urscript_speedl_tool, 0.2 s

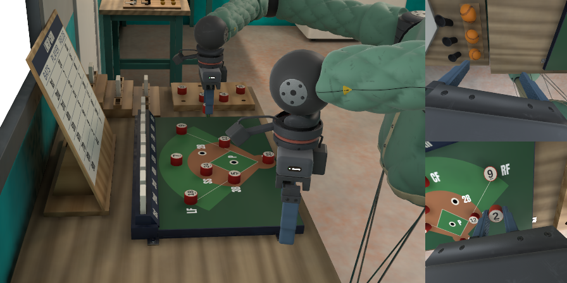R 12 617 1419, 0 100 0, -11 0 99, 28. L 131 476 710, 0 100 0, 13 0 99, 110. Base. Camera 1538, 2 45 89, 100 -4 0

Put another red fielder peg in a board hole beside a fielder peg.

speedl(in_tool([0.048, -0.226, -0.007, -0.02, -0.02, 0.02]), a=5) # right
rq_move(255) # right
speedl(in_tool([0.000, 0.000, 0.000, 0.00, 0.00, 0.00]), a=5) # left
rq_move(0) # left
set_base([0.000, 0.000, 0.00])
